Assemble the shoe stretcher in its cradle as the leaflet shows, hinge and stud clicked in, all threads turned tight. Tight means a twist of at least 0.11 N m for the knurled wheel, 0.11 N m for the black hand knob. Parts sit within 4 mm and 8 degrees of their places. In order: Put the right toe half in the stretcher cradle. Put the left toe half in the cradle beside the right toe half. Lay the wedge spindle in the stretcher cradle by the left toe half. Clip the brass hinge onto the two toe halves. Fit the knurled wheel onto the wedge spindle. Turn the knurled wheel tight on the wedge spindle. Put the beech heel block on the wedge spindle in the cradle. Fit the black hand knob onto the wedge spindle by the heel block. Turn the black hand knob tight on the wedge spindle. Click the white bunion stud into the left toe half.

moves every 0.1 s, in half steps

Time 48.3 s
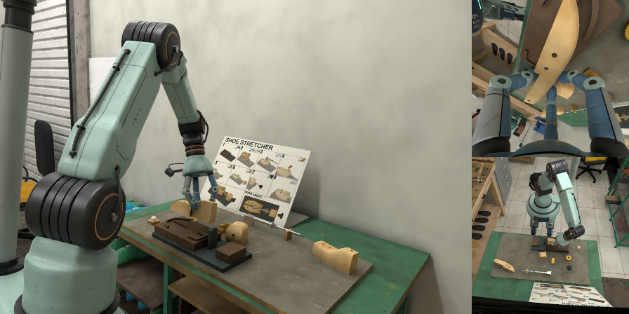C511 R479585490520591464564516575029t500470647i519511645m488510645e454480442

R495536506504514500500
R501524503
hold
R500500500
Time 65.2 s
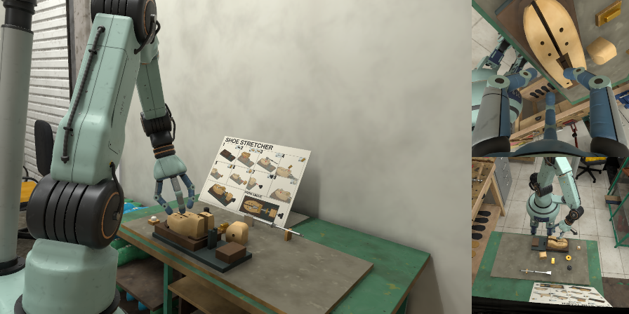C511 R465584478532593484593466485054t500464648i530518648m470517648e445468423

Rt500460501i537521500m463521500
Rt500467497i532518496m468518496
Rt500480496
Rt500488497i509505497m491505497
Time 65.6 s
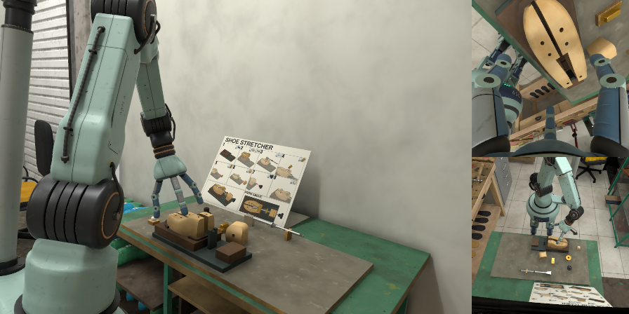C511 R465584478532593484593466485135t500425649i566538649m434538649e445468423

Rt500494498
hold
Rt500501500
R504500502t500514500i490494500m510494500
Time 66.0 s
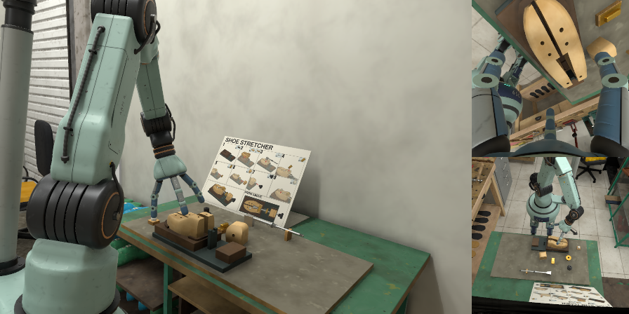C511 R465584478532593484593466485142t500417646i571541647m429541647e445468423

R509498504504502502500t500513500
R513496504506504505500t500511499i491495499m509495499
R520496505508504506500t500507499i491495499m509495499
R524494510512504508500t500506500i490495500m510495500
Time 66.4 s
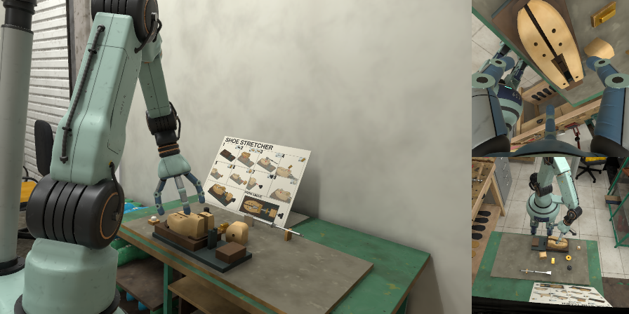C511 R468583479529595487593469481120t500432646i559534647m441534647e447467422

R528494512513504509500t500505500i490494500m511494500
R532494512517504511500t500506500i489494500m511494500
R538492514521506513500t500507500i490494500m510494500
R542494514525506513500t500508500i490494500m510494500
